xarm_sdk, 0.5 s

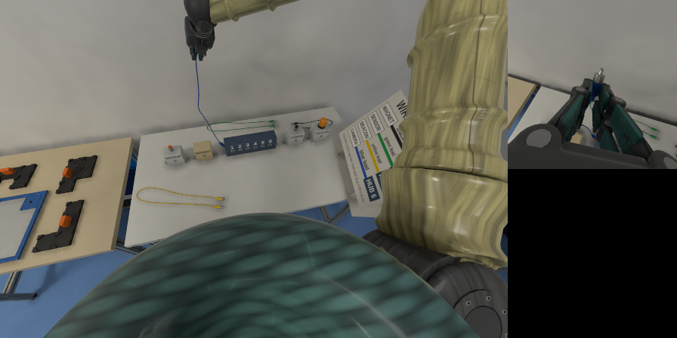R 868 11 468, 68 20 -71, 6 -97 -22, 12. Base. Head -14 57. Camera 118 -17 798, 53 -13 -84, -24 -97 0
arm.set_servo_cartesian([868.0, 11.0, 468.0, -162.9, -42.2, -8.0])
arm.set_gripper_position(94)
base.move(0.0, 0.0, 0.0)
head.move(-13.7, 56.9)

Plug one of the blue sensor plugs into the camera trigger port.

arm.set_servo_cartesian([868.4, 11.6, 471.7, -162.8, -42.2, -8.1])
arm.set_gripper_position(0)
base.move(0.1, 0.0, 0.0)
